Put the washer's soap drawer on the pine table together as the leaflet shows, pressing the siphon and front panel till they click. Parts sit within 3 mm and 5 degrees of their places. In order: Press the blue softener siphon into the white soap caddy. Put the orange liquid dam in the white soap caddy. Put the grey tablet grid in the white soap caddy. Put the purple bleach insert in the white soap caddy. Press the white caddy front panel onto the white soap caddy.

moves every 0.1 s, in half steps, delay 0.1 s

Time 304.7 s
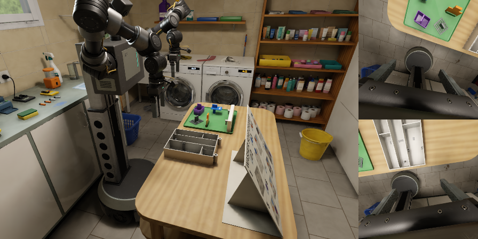C529 R477606468500600500478500402110e431501441 L494594576500600500478500402110e505505635

hold
R500496500 L500496500
R500486500e500486500 L500486500e500486500
R500472500e500472500 L500472500e500472500
R499458501e500458500 L499458501e500458500
R499448501e497452500 L499450501e499452501
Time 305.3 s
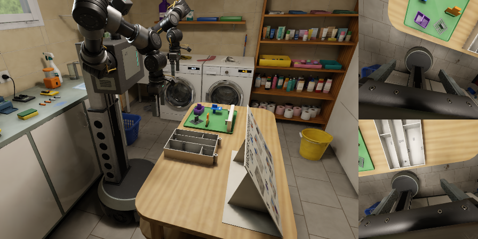C529 R477602468500600500478500402110e431496441 L494591576500600500478500402110e505501635

R499440501e494446503 L499440501e494446503
R500444500e496448502 L500444500e496448502
R500450500e499452501 L500450500e499452501
R500458500e503456500 L500458500e501456499
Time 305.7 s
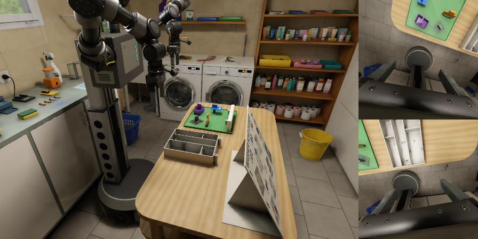C529 R476591468500600500478500402110e430486441 L494580576500600500478500402110e504491636

R500458500e503456500 L500458500e501456499
R500456500e501454499 L500456500e501454499
R500450500e500452500 L500450500e500452500
R500450500e500452500 L500450500e500452500
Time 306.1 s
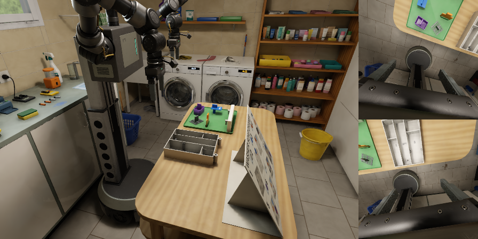C529 R477583468500600500478500402110e430478441 L494572576500600500478500402110e504482636

R500452500e500452500 L500452500e500452500
R500452500e500452500 L500452500e500452500
R500454500e500452500 L500454500e500452500
R500456500e501454499 L500456500e501456499
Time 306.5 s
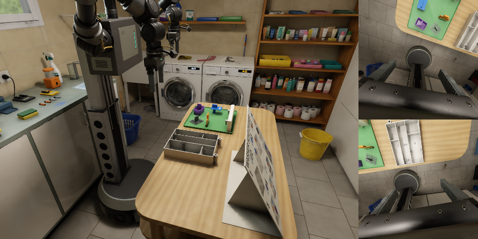C529 R477573468500600500478500402110e430468441 L494562576500600500478500402110e504473636

R499464501e506458497 L499464501e506460497
R500474500e508468497 L500474500e506468497
R500488500 L500488500
hold
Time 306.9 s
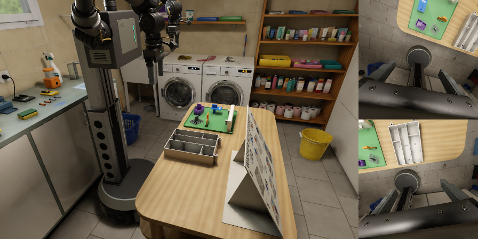C529 R476567468500600500478500402110e431463441 L494556576500600500478500402110e505467635

hold
hold
hold
B500500499
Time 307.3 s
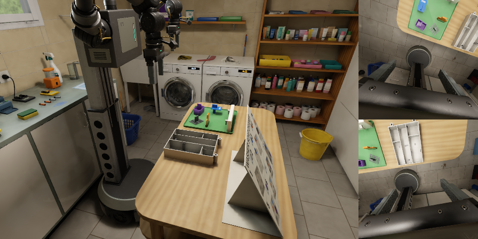C529 R477567468500600500478500402110e431462441 L494556576500600500478500402110e505467635

B501500494
B501500485
B502500473
R497500497 B503500463
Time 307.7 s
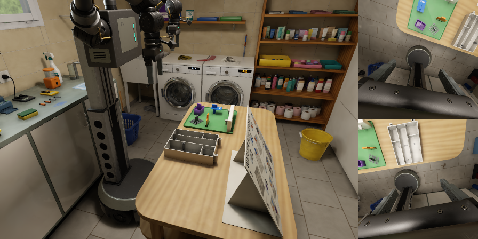C529 R474567466500600500475500403110e427462440 L495556574500600500475500403110e508467631

B505500453
L498500496 B505500444
B506500436
R499500499 B506500430
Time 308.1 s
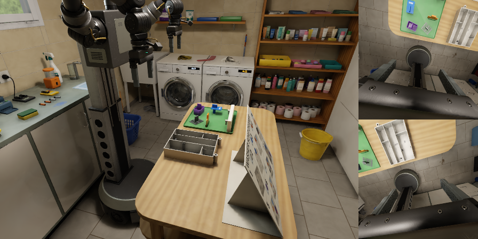C529 R460567456500600500462500408110e408462436 L496556559500600500462500407110e517467613

B507500424
L499498499 B507499420
B508499416
B508499415
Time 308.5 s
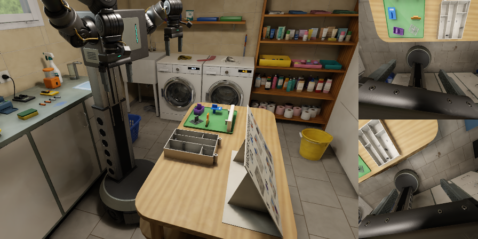C529 R435567444500600500443500418110e379462436 L493556537500600500443500418110e525467583

B508499416
B508499416
B507499419
B507499423
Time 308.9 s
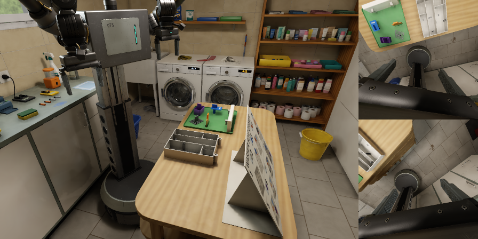C529 R406567437500600500425500434110e350462444 L484556514500600500425500434110e527467552

B506499428
B506499435
B505500443
B505500452
